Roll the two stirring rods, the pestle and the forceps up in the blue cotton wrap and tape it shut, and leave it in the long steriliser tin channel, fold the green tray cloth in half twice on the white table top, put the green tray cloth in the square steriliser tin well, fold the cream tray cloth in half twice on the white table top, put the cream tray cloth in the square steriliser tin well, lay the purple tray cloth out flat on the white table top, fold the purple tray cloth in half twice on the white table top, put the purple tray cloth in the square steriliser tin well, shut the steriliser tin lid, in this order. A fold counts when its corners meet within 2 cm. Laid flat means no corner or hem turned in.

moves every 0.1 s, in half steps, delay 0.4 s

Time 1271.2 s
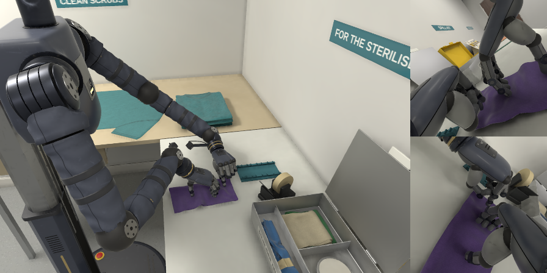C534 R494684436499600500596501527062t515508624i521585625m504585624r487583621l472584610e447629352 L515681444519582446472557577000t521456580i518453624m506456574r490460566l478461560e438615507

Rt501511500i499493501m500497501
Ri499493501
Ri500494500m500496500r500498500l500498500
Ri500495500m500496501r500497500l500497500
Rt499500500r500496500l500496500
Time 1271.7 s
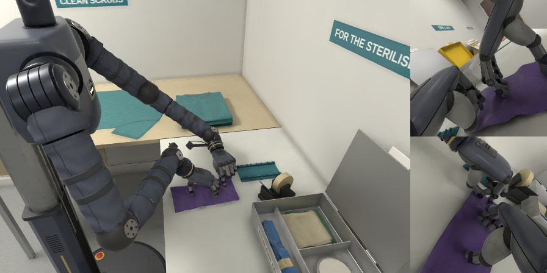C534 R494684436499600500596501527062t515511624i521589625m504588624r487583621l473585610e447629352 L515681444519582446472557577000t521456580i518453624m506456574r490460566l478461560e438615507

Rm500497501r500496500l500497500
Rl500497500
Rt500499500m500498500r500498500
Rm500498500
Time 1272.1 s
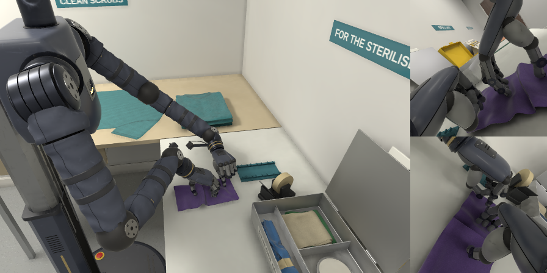C534 R494684436499600500596501527048t516520624i521582625m504584625r488580622l473582610e447629352 L515681444519582446471557577000t521456580i518453624m506456574r490460566l478461560e438615507

Rr500499500l500499500
hold
Rt500499500
R498502498
R498498498
R498496498
R498494500t500495500r500505500l500505500
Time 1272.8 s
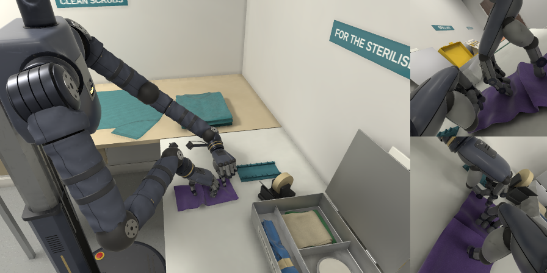C534 R494684436499600500596501527046t515519624i521580625m504581625r488575622l472577610e447629352 L515681444519582446471557577000t521456580i518453624m506456574r490460566l478461560e438615507

Rt500492500i500504500m500503500r500509500l500508500
Rr500508500l500508500
Ri500503500
Rt500498500
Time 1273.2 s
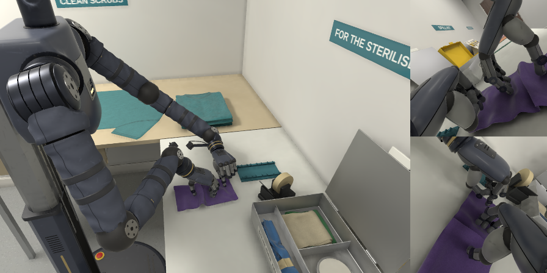C534 R493684436498600500596502527047t515519624i521580625m504580625r488575622l472577610e447629352 L515682444519582446471557577000t521456580i518453624m506456574r490460566l478461560e438615507

R500502500
R500504500
R498508500500500498500
R498510500500500496500
R498508498
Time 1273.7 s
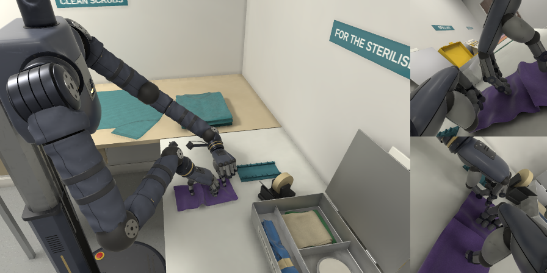C534 R493683436498600500596502527057t515511624i521583625m504583625r488584622l472586610e447629352 L515681444519582446471557577000t521456580i518453624m506456574r490460566l478461560e438615507

hold
hold
Rt500497500i500502500m500503501r500502500l500502500
Rt500488500i501512500m500512501r500510500l501506498
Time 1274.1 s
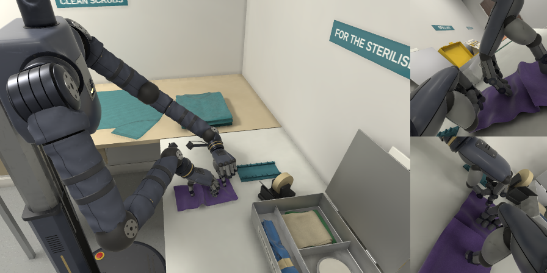C534 R493684436500600500596500527058t515510624i521583625m504583625r488584622l472586610e446629352 L515681444519582446471557577000t521456580i518453624m506456574r490460566l478461560e438615507

R496506498t500487500i501513500m500514501l501506498e504498496
R494506499t500488499i501512499m500514500l500506498
Ri500504499m500510499
R498506498500500502500t500501500i499500500m500503500r500498500l499502499
R498506498t500508501i499496501m500496500r500496500l500498501
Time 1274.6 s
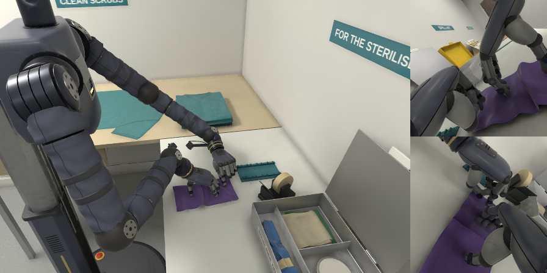C534 R493684436500600500596500527070t515504625i521590626m504588625r487590622l473590609e446629352 L515681444519582446471557577000t521456580i518453624m506456574r490460566l478461560e438615507

R496506496t501512501i500494501m500493500r500496500
Ri500495501m500494501
Rt501508501i500496501m500495501r500498500l500499500
R498506498i500497500m500496501r500497500l500498501
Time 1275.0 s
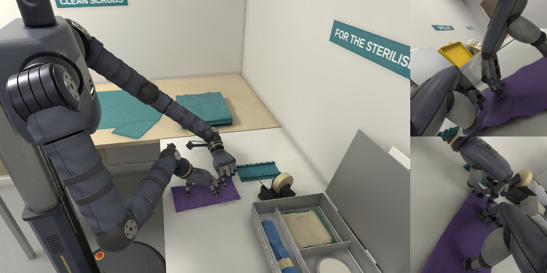C534 R493684436501600500596499527085t515497624i521597625m504598625r487593622l473592608e446629351 L515681444519582446471557577000t521456580i518453624m506456574r490460566l478461560e438615507

Rt500502500m500497500r500497500
R498504498t500500499i500499499l500499500
R498500498t500499500r500498500l500499500
R500496498t499500500i500499500m500498500r500497500l500498500
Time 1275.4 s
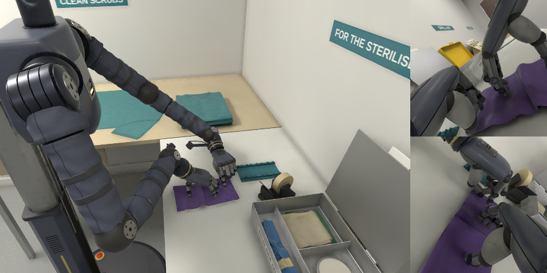C534 R492684436500600500596500527071t515506625i521592626m504592625r488589622l473590609e446629351 L515681444519582446472557577000t521456580i518453624m506456574r490460566l478461560e438615507

R500494498t500501500m500497500r500497500l500497500
R500494500t500495500i500503500m500503500r500508500l500504499
Ri500504500m500505500l500506499
hold
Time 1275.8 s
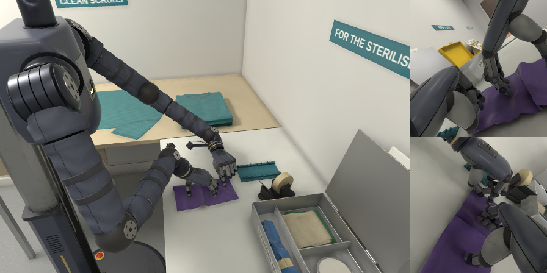C534 R492684436500600500596500527069t515506625i521590625m504590625r488586622l473588609e446629351 L515681444519582446471557577000t521456580i518453624m506456574r490460566l478461560e438615507

Rr500503500l500504499
Rt500503500i500496500m500495500r500496500l500494501
Rt500511500i500489500m500488500r500488500l500489501
R500498500502500498500i500489500m500488500l500487501
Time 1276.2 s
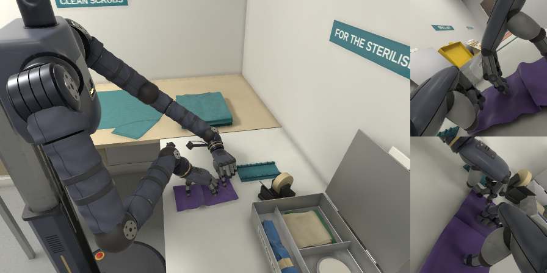C534 R492683436500600500596500527075t515502625i521593626m504592625r488592622l472592608e446629351 L515681444519582446471557577000t521456580i518453624m506456574r490460566l478461560e438615507

R498498502501500494500t500510500i500489500m500488500r500488500l500488500
R498498502501500492500t500509500i500489500m500488500r500488500l500490500
R500498502503500490500t500509500i500488500m500489500r500489500l500495500
R500496502505500487500t500510500i500494500m500495500r500495500l500497500
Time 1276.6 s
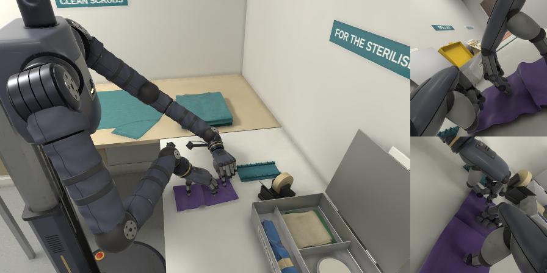C534 R492683436500600500596500527063t515507625i521586626m504585625r488586622l473584609e446629351 L515681444519582446471557577000t521456580i518453624m506456574r490460566l478461560e438615507

R498496504505500485500t500499500m500499500r500497500
R498496504505500485500t500504499i500496499m500498500
R498496504505500485500i500498500m500498500
R498496504505500485500t500506499i500498500m500499500
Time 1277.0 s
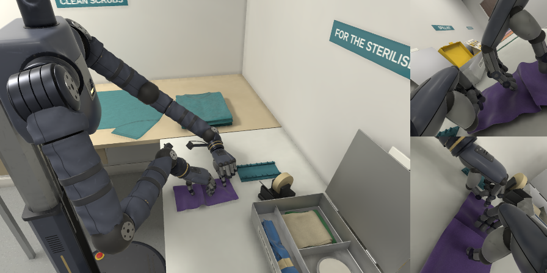C534 R492683436507600502596493527038t515518625i521572626m504571625r488572622l473573609e445629350 L515681444519582446471557577000t521456580i518453624m506456574r490460566l478461560e438615507

R498498504505500485500t501508499i500497500m500499500
R500498504503500488500t500500501i500499500
R500498504503500490500t500499501i500501500m500500501
R498498502503500490500i500502500m500501500 L500502500
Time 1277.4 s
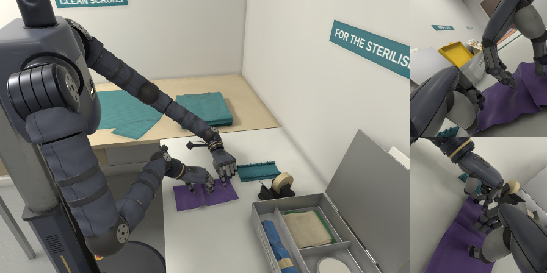C534 R492681437518598505595481526032t515523624i521569625m504569625r488570622l472572609e442630349 L515681444519582446471557577000t521456580i518453624m506456574r490460566l478461560e438615507

R498498502 L498508502
R500500502502500496500e504498500 L494514503
R502504500 L496514500
R500510500 L500512500
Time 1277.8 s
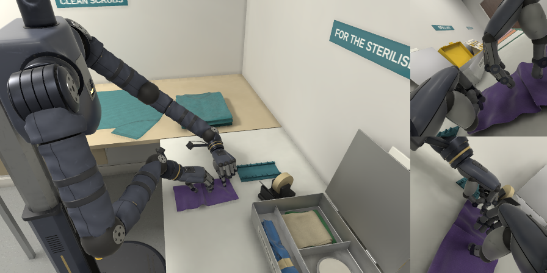C534 R493681438527596508592472526029t515525625i521569625m504569626r488570622l472572609e439631349 L515682444519582446471557577000t521456580i518453624m506456574r490460566l478461560e438615507

R500512500 L500508500
R500512500 L500506500
hold
hold
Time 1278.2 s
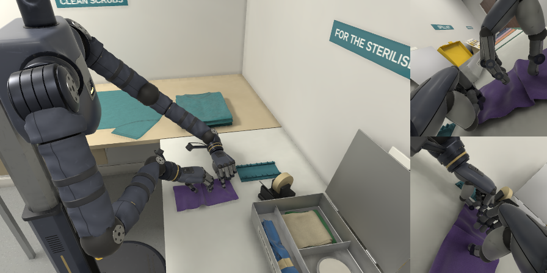C534 R493681438530595508592469526030t515524625i521569625m504570625r488570622l472572609e439631349 L515684444519582446471558577000t521456580i518453624m506456574r490460566l478461560e438616505

R498506498t500497500 Li499499500
R496506496
R494506497t500496500
R492504497t500494501 Li499497501
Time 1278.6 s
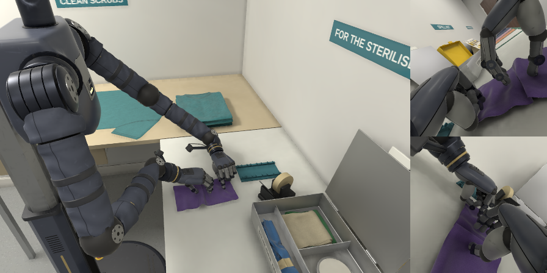C534 R493683439530595509592469526028t515527624i521569625m504570625r488570622l472572609e439631350 L515685444519582446472557577000t521456580i518453624m506456574r490460566l478461560e439616503

R492504497
R492504497t500493501
R492504497t500493501
R491504495t500492501
